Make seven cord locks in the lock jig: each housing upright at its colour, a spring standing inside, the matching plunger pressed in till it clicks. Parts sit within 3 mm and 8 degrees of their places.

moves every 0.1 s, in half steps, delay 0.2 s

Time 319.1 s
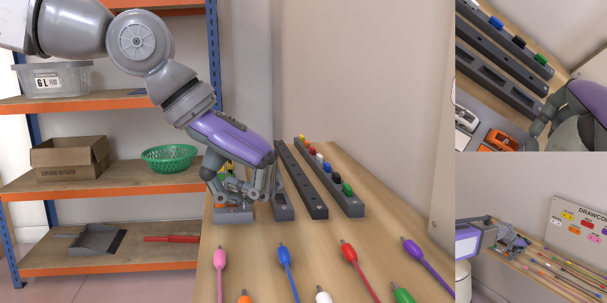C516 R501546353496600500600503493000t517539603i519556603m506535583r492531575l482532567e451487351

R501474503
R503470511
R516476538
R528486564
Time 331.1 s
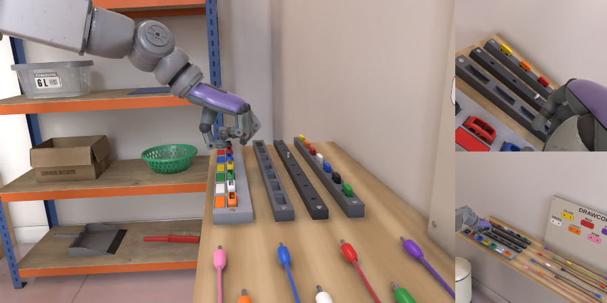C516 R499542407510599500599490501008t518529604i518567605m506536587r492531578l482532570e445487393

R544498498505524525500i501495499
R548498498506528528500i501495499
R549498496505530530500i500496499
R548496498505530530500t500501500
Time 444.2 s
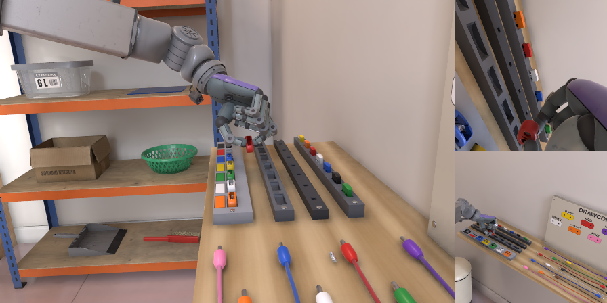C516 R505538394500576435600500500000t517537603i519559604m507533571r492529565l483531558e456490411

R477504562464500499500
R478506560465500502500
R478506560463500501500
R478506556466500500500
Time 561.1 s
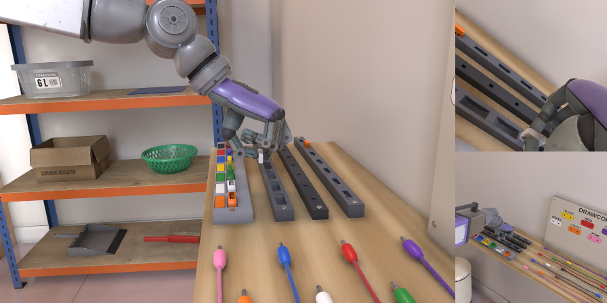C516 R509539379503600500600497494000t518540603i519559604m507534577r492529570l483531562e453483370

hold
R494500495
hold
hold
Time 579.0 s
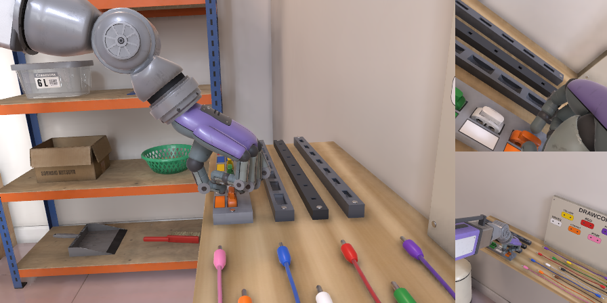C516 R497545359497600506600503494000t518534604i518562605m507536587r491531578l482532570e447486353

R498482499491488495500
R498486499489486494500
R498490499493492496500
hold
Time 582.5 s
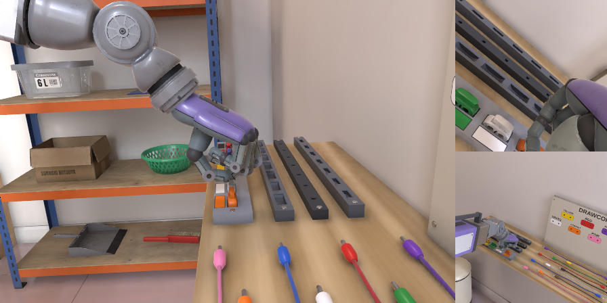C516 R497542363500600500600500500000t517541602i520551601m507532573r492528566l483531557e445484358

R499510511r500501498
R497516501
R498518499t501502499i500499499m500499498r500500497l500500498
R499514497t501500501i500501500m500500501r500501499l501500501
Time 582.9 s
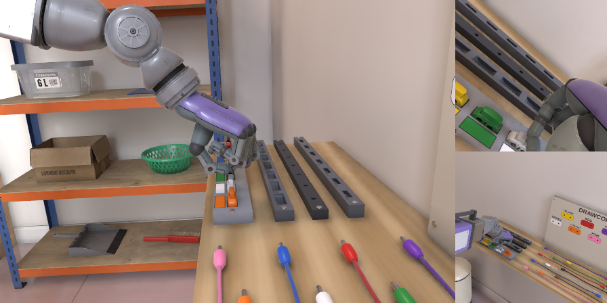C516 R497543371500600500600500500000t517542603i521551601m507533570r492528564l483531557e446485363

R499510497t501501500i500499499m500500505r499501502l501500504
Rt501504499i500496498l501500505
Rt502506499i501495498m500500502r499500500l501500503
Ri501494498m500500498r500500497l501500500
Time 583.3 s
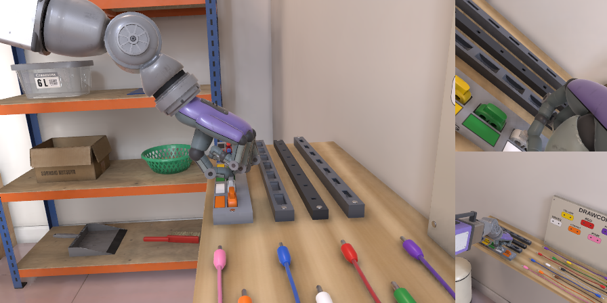C516 R497545371500600500600500500000t517542601i521551600m507532570r492529564l483531556e446487363

Rm500500497l500500499
R500500500l500500499
R500490504m500500498r500500497
R500484518t502507498
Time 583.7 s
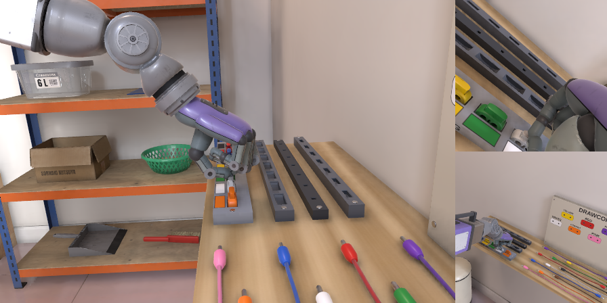C516 R497545372500600500600500500000t516542601i520551600m507532572r492529566l483531558e446487363

R498482539l501500500
R498488551
R498494551
R499502536
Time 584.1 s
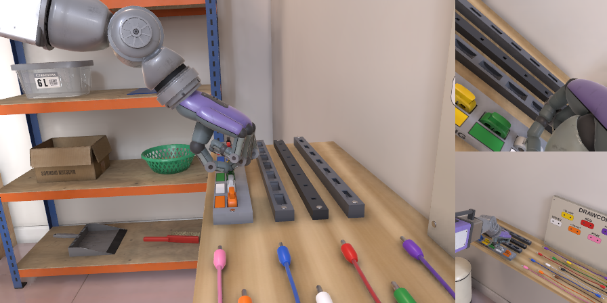C516 R497543374500600500600500500000t517542603i520551602m507532570r492529564l483531557e445485367

R500508518
R500514504
R498516499t501503499i500498499m500499498r500499497l500500498
R499514497t501500500i500500499m500500501r499500499l501500501
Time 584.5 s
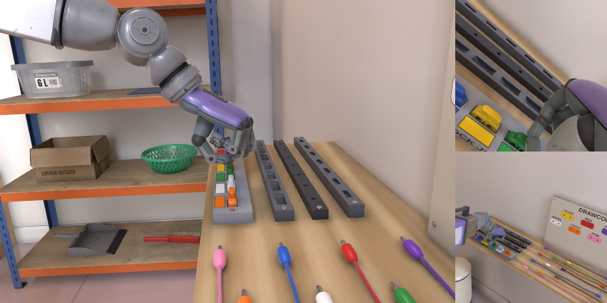C516 R497543383500600500600500500000t517542603i520551602m507532570r492529564l483531557e446485373

R499512497t502502500i501499499m500501505r499501502l501500504
R499510497t502505498i501496497
Rt502507498i501494497m500500502r500501501l501500503
Rm500500498r500500498l501500500
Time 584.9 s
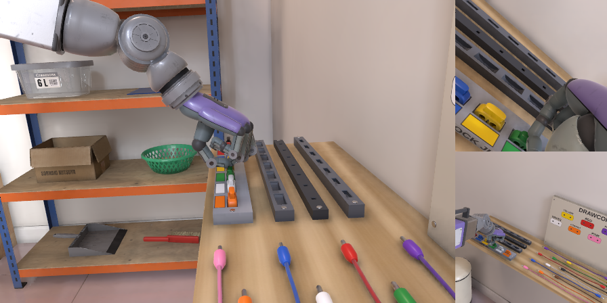C516 R497544383500600500600500500000t516542601i520551601m507532570r492529563l483531556e446487373

R498506499
R499496502m500500497r500499497l501500499
R499486511
R500482530
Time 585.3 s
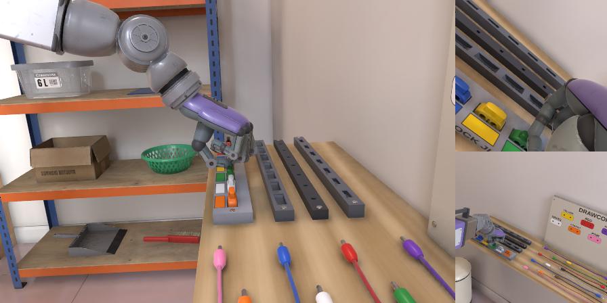C516 R497545383500600500600500500000t516542601i521551600m507533573r492530566l483530558e446487373

R500484547l500501500
R499490554
R498498546
R497504528l501500500
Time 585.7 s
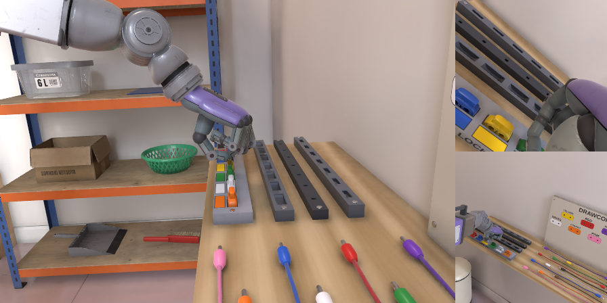C516 R497542389500600500600500500000t516542602i520551601m507533570r492529564l483530557e446485378

R499510511
R500516500t501502499i500498499m500499498r499500497l501500498
R499518497t501500500i500500499m500500501r499501499l501500501
R498512499m500500504r499501502l501500504
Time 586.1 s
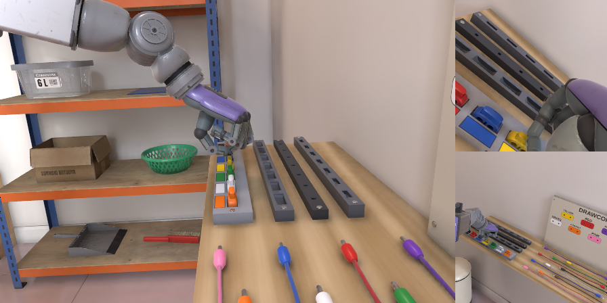C516 R497543395500600500600500500000t516542603i520551601m507533570r492529564l483531557e446485383

R498510499t502503500i501498499m500501506r500501504l501500506
Rt502506498i501494497m500500503r500500502l501500504
Rm500500499r500500498l501500500
Rm500500497
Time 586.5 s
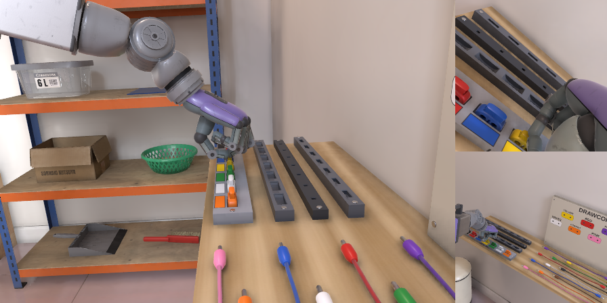C516 R497545395500600500600500500000t516542601i521552600m507533573r492529566l483531559e446487383

Rm500500497r500500496l501500498
R500500500m500500498
R500490504m500500498
R499482520
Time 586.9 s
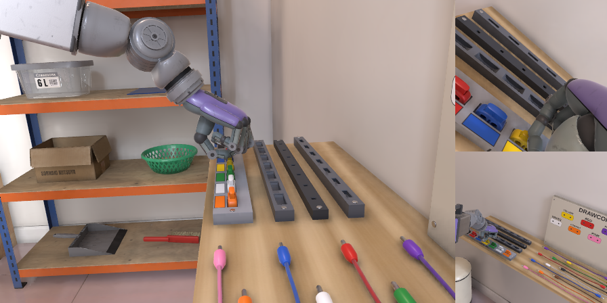C516 R497545395500600500600500500000t516542601i520551600m507533572r492529565l483531558e446487383

R499482540t502507498i501494497
R498486551t502507497
R498494551
R499502536i501494496
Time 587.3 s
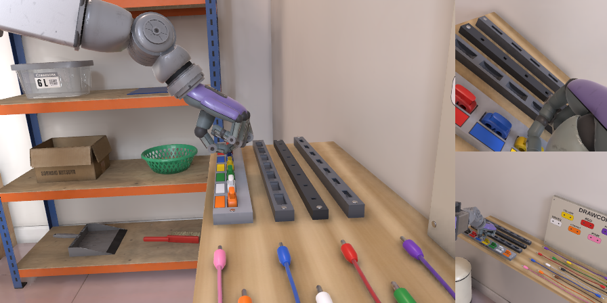C516 R497542399500600500600500500000t516542602i520551601m507533570r493529564l483531557e446485387

R500508518
R498514504t502505498i501496497m500499499r499499497l500500498
R498518499t501500500i500500499r499500498l500500499
R499516497m500500503r499501500l501500503
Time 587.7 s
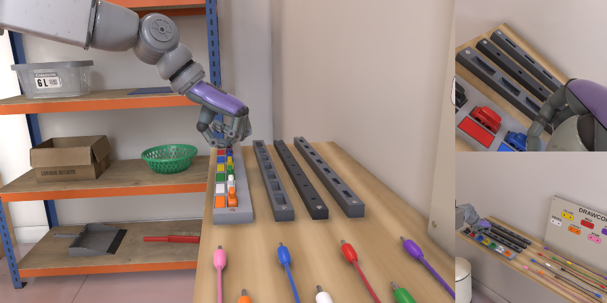C516 R497542407500600500600500500000t516542603i520551602m507533570r493529564l483531557e447485393

Rt501501500i499499499m500501506r500501504l501500506
Rt502504499i500496498
Rt502506498i501494497m500500501r500500499l501500502
Rt502506499m500500498l501501499
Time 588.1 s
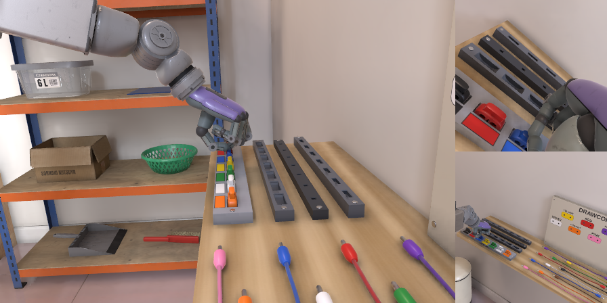C516 R496545407500600500600500501000t516542601i521552600m507532572r492529565l483530558e447487393

R499504497i501494498m500500496r500500496l501501498
R499494502l501500498
R499484511
R500482530t503507498m500500499r499500498
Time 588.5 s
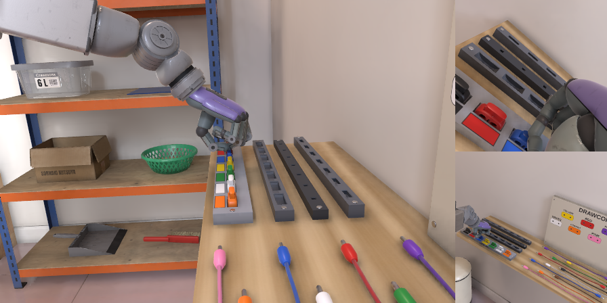C516 R497545407500600500600500500000t516542601i520551600m507533573r492529566l483531558e447487393

R500484547
R499492554
R498498546t502507496i501494496
R499504529
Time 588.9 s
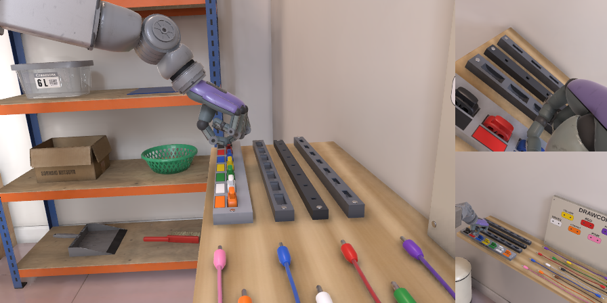C516 R497542411500600500600500500000t516542603i520551602m507533571r492529564l483531557e447485398

R499510511
R500516500t502505497i501496497m500499498r500499498l500501499
R499518497t501500500i500500499m500499499
R499512497m500500502r500501500l501500503
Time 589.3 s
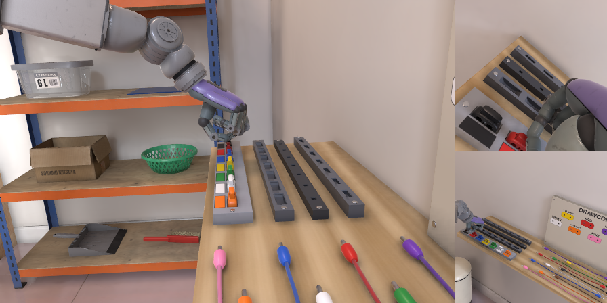C516 R497543419500600500600500500000t516542603i520551602m507533571r492529564l483530557e447486404

Rt502502499i499498498m499501506r500501503l501500505
R499508497t502506498i500495497m500501504r499501502l501500504
Rm500500501r499500499l501500501
Rm500500497l501500499
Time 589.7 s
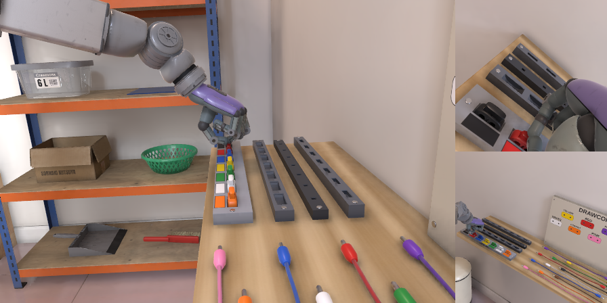C516 R497544419500600500600500501000t516542601i521552601m507532571r492529564l483531557e448487404

R500500500t502506499i500494498r500500497l501500498
R500488504m500500497
R501482521i500494497r500500498
R498482542
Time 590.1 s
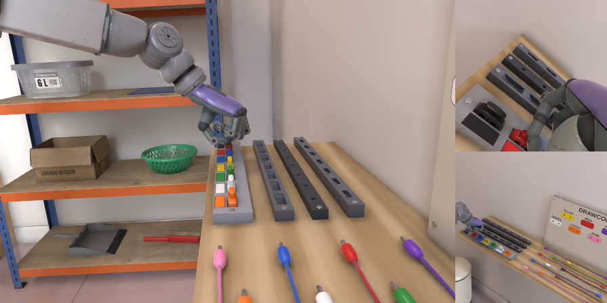C516 R496544419500600500600500500000t516542601i521551601m507533572r492529565l483531558e448487404

R499488554
R498494551t503507496
R499500536
R500506518
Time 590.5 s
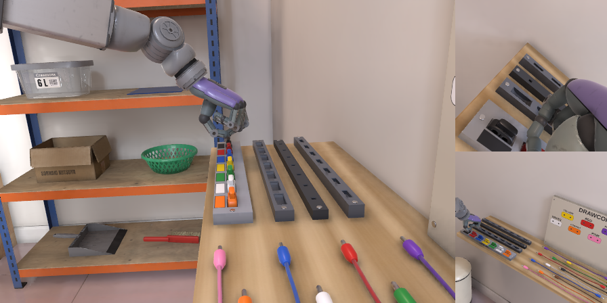C516 R496542426500600500600500500000t516542603i520551602m507533570r492529564l483531557e448485410

R500514504
R498518499t502502499i500498498m500499498r500499497l501500498
R499516497t501500500i500500499m500500501r500500499l501500501
Rt501501500i500499499m500500505r499500502l501500504
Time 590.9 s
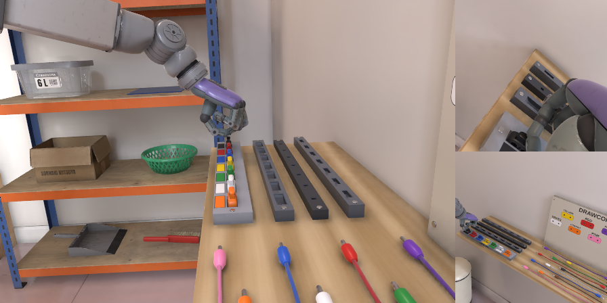C516 R497543431500600500600500500000t516542603i521551602m507533570r492529564l483531557e448486414

Rt502505499i501496498
Rt503507498i501494497m500500502r499501501l501500502
Rm500500498r500500498
Rm500500497r500500497l501500499
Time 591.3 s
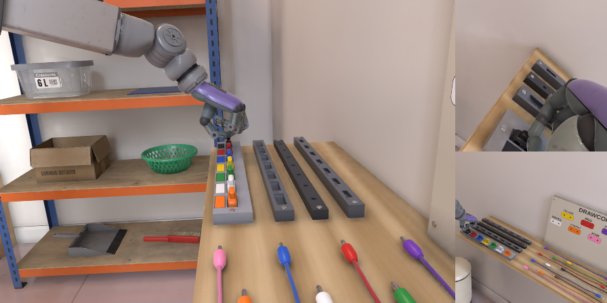C516 R497545431500600500600500500000t516542601i521551600m507533574r492529566l483530559e448487414

Rm500500497
R499500497t502504500i500497499m500500499r500500499
R499486497t502495504i499508503m500501503r500500503l500501504
R491466495t500484504i497520504m499502511r499501507l500501510
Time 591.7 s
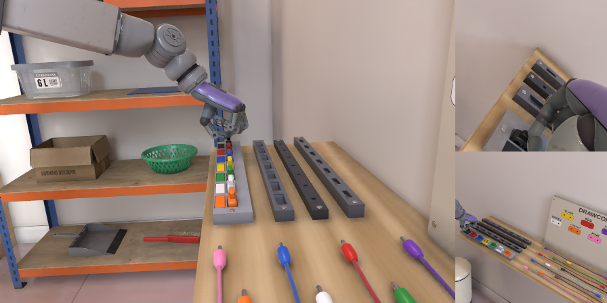C516 R497545431500600500600500500000t516542601i520551600m507533571r492529565l483530558e448487414

R476442490t499481504i496523504m499503514r499500508l500501508
R460430486t499484502r500500506
R447432481t500491501m500502507r500500505l500501502
R443438479t500496499i500502500m500501503r500501503l500501502
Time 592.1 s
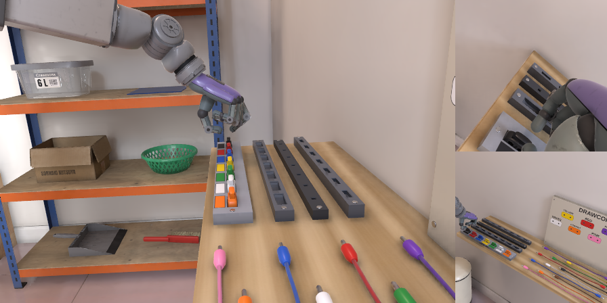C516 R495539431500600500600500500006t516530605i518567605m506534580r492530572l482531565e446482413

R443446479t501498499r499502503l500501505
R456462484
R475482492l500501502
Rl500501501
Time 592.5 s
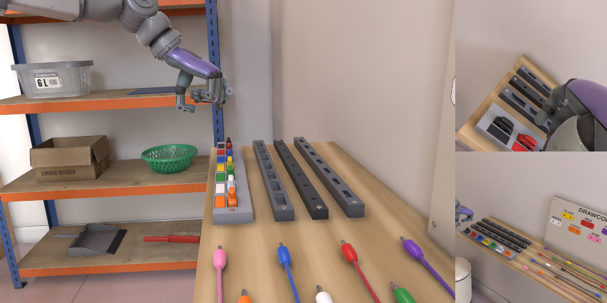C516 R484527427500600500600500500020t516521605i517575605m506536587r492530577l482532568e436472409

hold
hold
hold
hold
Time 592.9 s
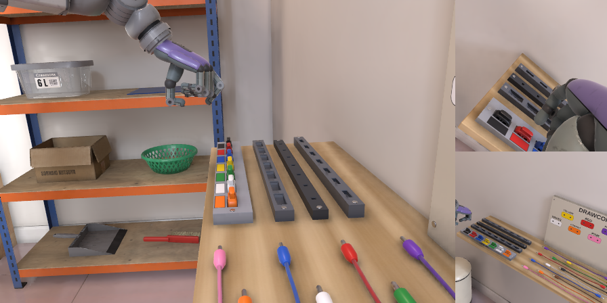C516 R481524426500600500600500500020t517521605i517575605m506536587r491531578l482533570e433470408

hold
hold
hold
hold
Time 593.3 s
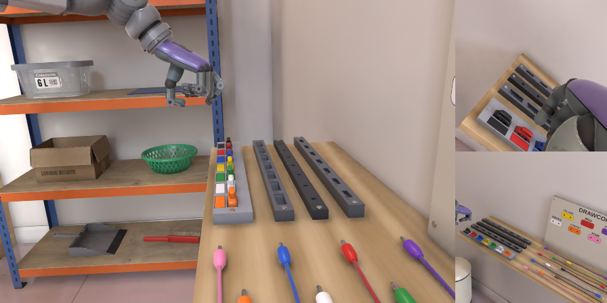C516 R481525426500600500600500500020t517521605i517575605m506536587r491531578l482533570e433470408

hold
hold
hold
hold
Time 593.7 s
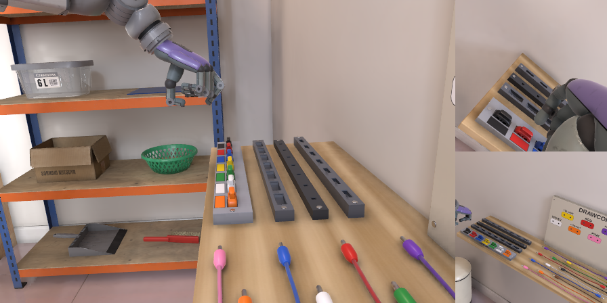C516 R481525426500600500600500500020t517521605i517575605m506536587r491531578l482533570e433470408

done
